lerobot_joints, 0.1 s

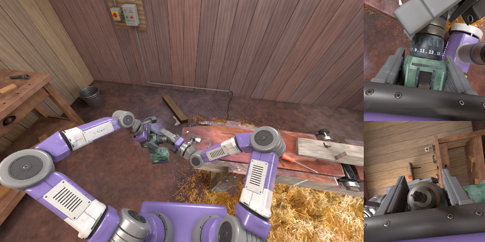R joints 18 59 35 130 -40 -54 -127, 453 121 1032, 57 82 -1, -1 -1 -100, 60. L joints 62 37 72 114 144 -53 -54, 419 162 1024, 7 -46 -89, -98 -17 1, 65. Torso joints 243. Camera 47 4 1676, 62 3 -79, 5 -100 0
{"right_j1.pos": 18.3, "right_j2.pos": 58.7, "right_j3.pos": 34.7, "right_j4.pos": 129.9, "right_j5.pos": -39.8, "right_j6.pos": -54.1, "right_j7.pos": -126.7, "right_grip.pos": 64, "left_j1.pos": 61.9, "left_j2.pos": 37.0, "left_j3.pos": 71.7, "left_j4.pos": 114.2, "left_j5.pos": 144.2, "left_j6.pos": -53.1, "left_j7.pos": -54.3, "left_grip.pos": 70, "t1.pos": 243.3}

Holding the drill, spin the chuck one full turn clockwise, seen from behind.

{"right_j1.pos": 18.5, "right_j2.pos": 59.1, "right_j3.pos": 34.5, "right_j4.pos": 130.1, "right_j5.pos": -40.2, "right_j6.pos": -54.6, "right_j7.pos": -126.9, "right_grip.pos": 64, "left_j1.pos": 62.7, "left_j2.pos": 36.6, "left_j3.pos": 72.7, "left_j4.pos": 114.3, "left_j5.pos": 144.7, "left_j6.pos": -53.0, "left_j7.pos": -54.7, "left_grip.pos": 59, "t1.pos": 243.7}
